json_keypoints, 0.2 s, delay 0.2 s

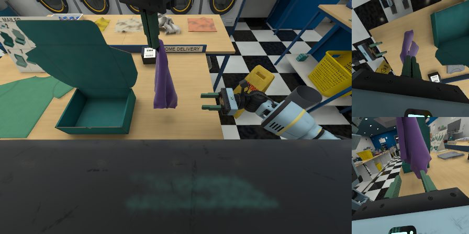R 437 -121 162, 3 100 -3, 100 -3 0, 51. L 449 57 395, 0 0 -100, 52 86 0, 2. Base. Head 0 60. Camera 131 0 560, 50 0 -87, 0 -100 0
{"right": {"points": [433.6, -240.5, 165.3, 401.6, -119.6, 162.1, 472.3, -121.6, 162.0]}, "left": {"points": [449.4, 56.9, 515.0, 455.0, 66.8, 395.0, 443.7, 48.1, 394.9]}, "base": [0.0, 0.0, 0.000], "head": [-0.001, 1.049]}

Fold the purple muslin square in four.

{"right": {"points": [431.6, -234.0, 166.8, 399.6, -113.1, 163.7, 470.3, -115.1, 163.4]}, "left": {"points": [449.4, 56.8, 514.9, 454.5, 65.9, 394.9, 444.2, 48.8, 394.8]}, "base": [0.0, 0.1, 0.000]}
